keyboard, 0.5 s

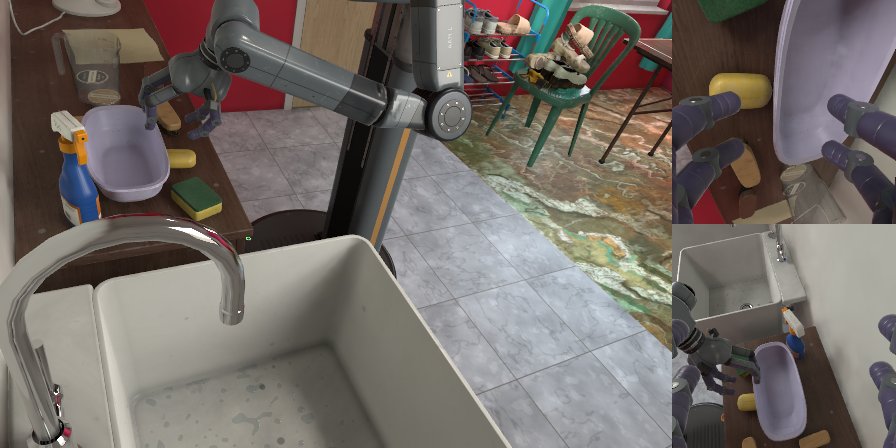R -401 184 977, 21 60 -77, -97 5 -22, 151, tips 22 -87 176, 22 87 176, -22 87 176, -22 -87 176. L -236 560 922, -46 88 14, -82 -36 -44, 69, tips 22 44 176, 22 -44 176, -22 -45 176, -22 44 176. Camera 699, 12 64 76, 98 -18 0

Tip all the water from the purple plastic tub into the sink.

L> d25 r54 s27 k3 q2 j5
